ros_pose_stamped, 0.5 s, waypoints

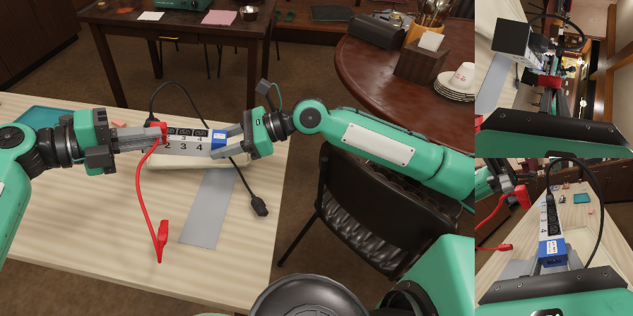R 443 448 109, -21 90 -39, 97 23 1, 45. L 349 533 199, 55 -82 -16, 6 -14 99, 9. Camera -14 297 552, 69 16 -71, 22 -98 0
right_pose: {position: {x: 0.4433, y: 0.4478, z: 0.1086}, orientation: {x: -0.517, y: -0.655, z: -0.346, w: 0.430}}
right_gripper: {position: 0.0452}
left_pose: {position: {x: 0.3491, y: 0.5331, z: 0.1987}, orientation: {x: 0.730, y: 0.211, z: 0.198, w: 0.619}}
left_gripper: {position: 0.0090}

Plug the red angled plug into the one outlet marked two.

right_pose: {position: {x: 0.4433, y: 0.4478, z: 0.1100}, orientation: {x: -0.514, y: -0.654, z: -0.348, w: 0.432}}
right_gripper: {position: 0.0351}
left_pose: {position: {x: 0.4014, y: 0.5285, z: 0.1970}, orientation: {x: 0.715, y: 0.190, z: 0.198, w: 0.643}}
left_gripper: {position: 0.0000}
